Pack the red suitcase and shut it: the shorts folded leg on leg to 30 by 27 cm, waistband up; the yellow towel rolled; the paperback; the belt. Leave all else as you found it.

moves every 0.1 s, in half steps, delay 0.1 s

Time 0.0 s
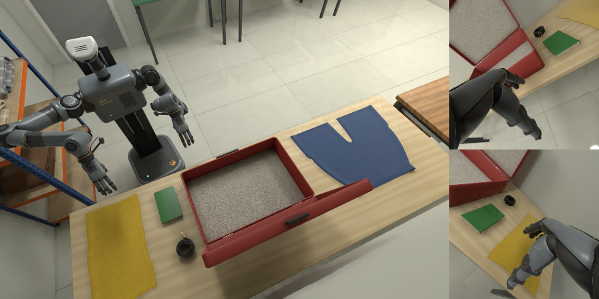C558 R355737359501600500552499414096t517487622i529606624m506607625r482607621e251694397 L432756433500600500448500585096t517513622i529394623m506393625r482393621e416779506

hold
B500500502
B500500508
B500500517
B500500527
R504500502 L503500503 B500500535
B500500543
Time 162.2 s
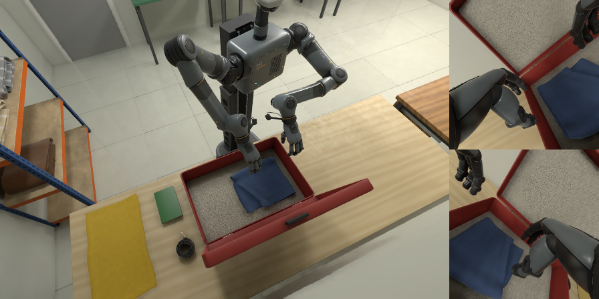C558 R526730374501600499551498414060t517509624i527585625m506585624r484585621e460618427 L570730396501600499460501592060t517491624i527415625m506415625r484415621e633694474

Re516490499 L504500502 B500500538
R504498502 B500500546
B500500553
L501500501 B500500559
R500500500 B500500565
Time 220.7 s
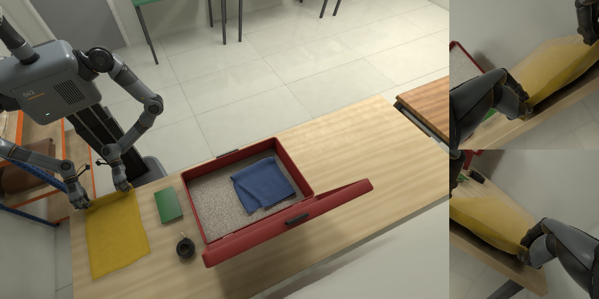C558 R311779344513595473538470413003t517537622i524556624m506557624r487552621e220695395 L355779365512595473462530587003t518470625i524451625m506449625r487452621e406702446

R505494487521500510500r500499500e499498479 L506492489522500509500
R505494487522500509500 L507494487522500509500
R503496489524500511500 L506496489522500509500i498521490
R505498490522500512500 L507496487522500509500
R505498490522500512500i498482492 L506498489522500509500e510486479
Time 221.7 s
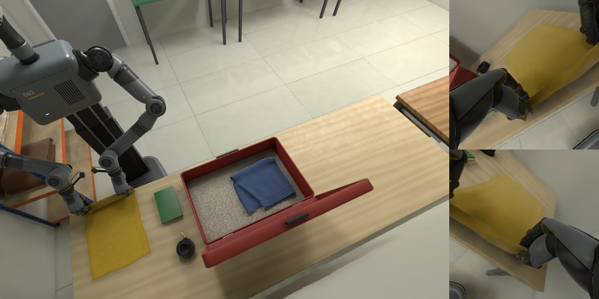C558 R313778339494599513540515409002t517537623i524556624m506556624r487551621e224695378 L357778360495599514460485591003t518470625i524451624m506450625r487453621e411696437

R505502487522500509500 L506502486522500509500
R506504486522498512500 L506504489522500509500
R506504486522498512500 L507504487522500509500
R505504487522500509500 L507504487521500510500
R505506487522500509500 L506506486521500510500
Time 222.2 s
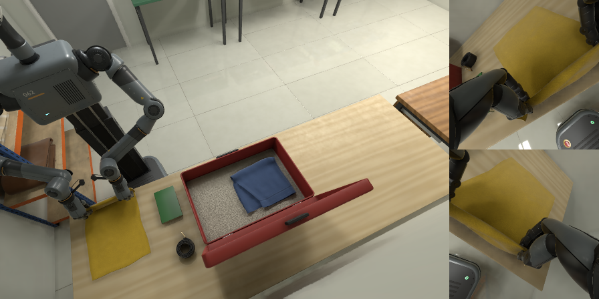C558 R314779337486594531538534414002t517537623i524555624m506556624r487551621e230695368 L358779357487594532462466586003t518470625i524451624m506450625r487453621e410694429

R505508487521500510500 L506508489522500509500e491488464
R505510487521500510500 L506508489522500509500e490488463
R505512487522500509500 L506512489522500509500
R505512487522500509500 L506514489522500509500
R503510489517500509500 L506510489518500508500
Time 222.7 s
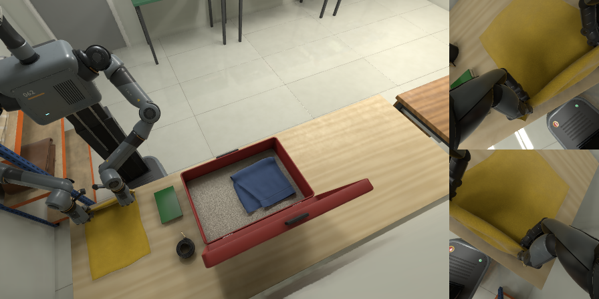C558 R315782334478583552534556424002t517537623i524555624m506556624r487551621e238696361 L359782355478583552467444576003t517470625i524452624m506450625r487453621e406692421

R503508492513500507500 L504508493511500506500
L501504499506500503500
R500502500
hold
hold
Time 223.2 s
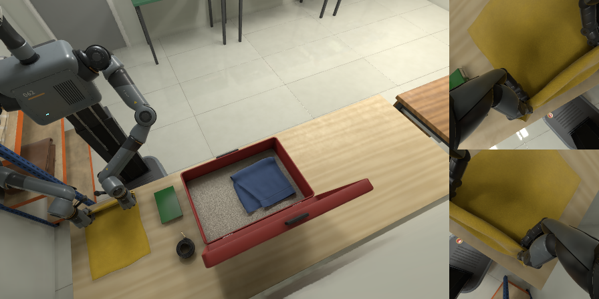C558 R316783333475579556532561428002t517537623i524555624m506556624r487551621e241697359 L360783354475579556468439572003t517470625i524452624m506450625r487453621e404692418

R499500496497500497500 L502500496497500497500
R502498493494500497500t504531485 L505500490494500497500t504460483
R502498490492500497500t503525490i499487495m500493497r500501500 L503498489492502497500t503466487i499513493m500507496r500498500
R503500492492500497500t501509497i500497499m500499499r499506500 L505498490492502497500t501479495i500501499m500501498r500495500
R502500493490502495500t500499500i500504500m500503500r499507500e492496500 L504500493490500495500t499495498i501491500m500491499r499490500
